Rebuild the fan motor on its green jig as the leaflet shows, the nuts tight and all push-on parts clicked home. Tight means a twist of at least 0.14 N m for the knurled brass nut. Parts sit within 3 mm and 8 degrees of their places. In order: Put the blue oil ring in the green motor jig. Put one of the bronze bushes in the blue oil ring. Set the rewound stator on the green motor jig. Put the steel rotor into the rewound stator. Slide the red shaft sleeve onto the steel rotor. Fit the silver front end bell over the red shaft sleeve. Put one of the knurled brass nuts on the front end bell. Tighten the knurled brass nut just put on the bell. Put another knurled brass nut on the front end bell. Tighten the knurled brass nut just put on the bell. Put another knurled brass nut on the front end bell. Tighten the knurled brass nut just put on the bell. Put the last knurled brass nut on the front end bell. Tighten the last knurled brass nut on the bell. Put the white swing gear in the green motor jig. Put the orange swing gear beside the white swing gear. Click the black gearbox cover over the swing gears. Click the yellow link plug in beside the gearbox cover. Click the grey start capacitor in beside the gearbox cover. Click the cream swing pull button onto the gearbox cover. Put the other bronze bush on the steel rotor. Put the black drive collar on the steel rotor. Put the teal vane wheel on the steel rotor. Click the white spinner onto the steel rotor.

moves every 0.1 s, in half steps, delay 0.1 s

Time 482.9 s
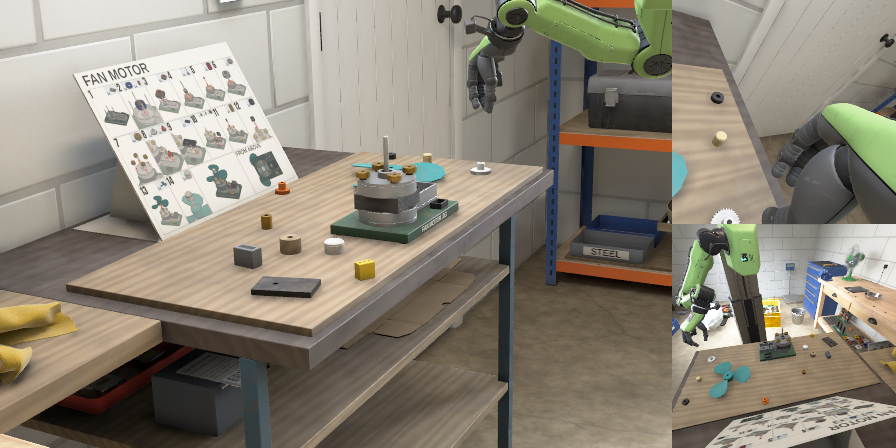C517 R566588723500600502478499597028t515525624i523568626m506568625r490541566e641564713

hold
hold
hold
R506520503500496500500
R509540505500490500500
R509550505500484500500
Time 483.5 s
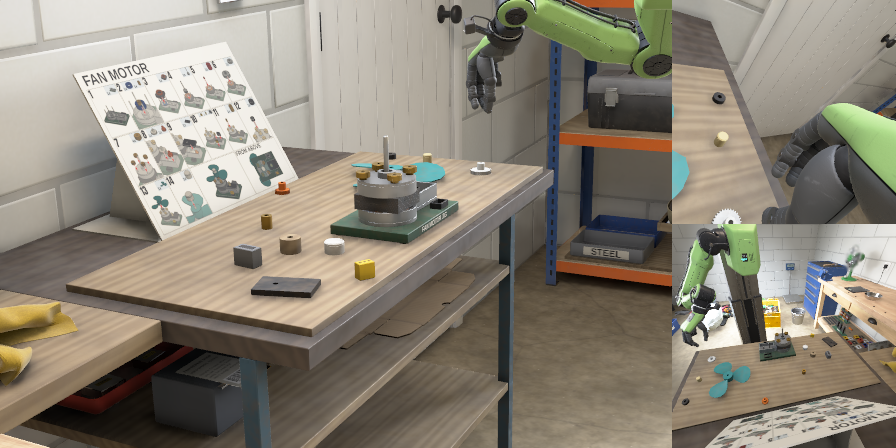C517 R567591723501600502476499597028t515525624i523568626m506568625r490541566e644563713

R506548503500482500500
R502542500498482500500
R498534498498486502500
R498520498500492502500
hold
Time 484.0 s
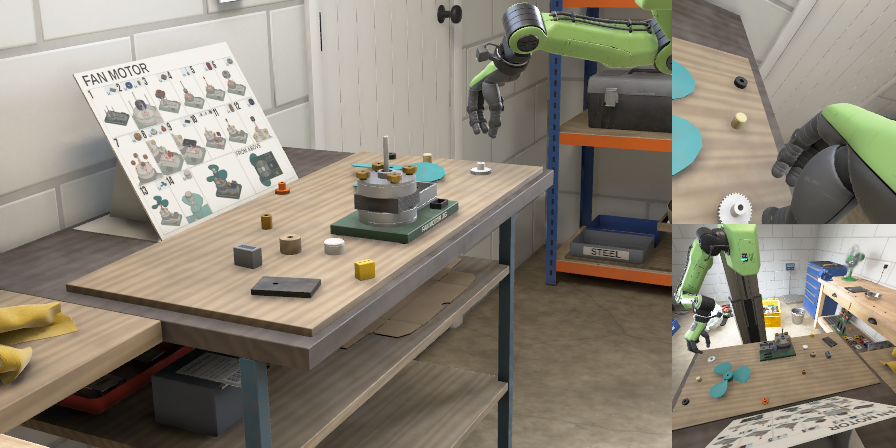C517 R567602724500600501462499593028t515525624i523568626m506568625r490541566e651562712

hold
R500498500500500500500
hold
R500500500
R496510497500492500500
R491528493500478500500
